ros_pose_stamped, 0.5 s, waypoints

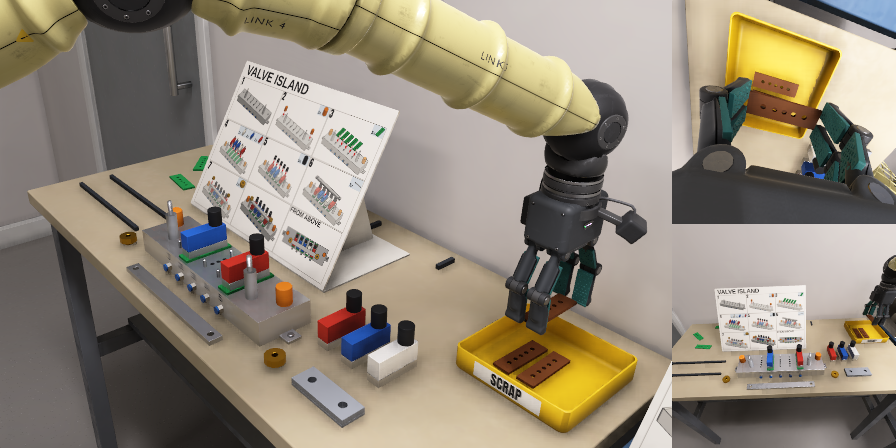R 906 -543 116, -1 1 -100, -99 -15 0, 81. Camera 322 -997 570, 47 76 -45, 85 -52 0
pose: {position: {x: 0.9058, y: -0.5425, z: 0.1164}, orientation: {x: -0.757, y: 0.653, z: 0.006, w: 0.002}}
gripper: {position: 0.0811}

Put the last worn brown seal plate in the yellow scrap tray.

pose: {position: {x: 0.9257, y: -0.5735, z: 0.0892}, orientation: {x: -0.757, y: 0.653, z: 0.001, w: 0.002}}
gripper: {position: 0.0715}
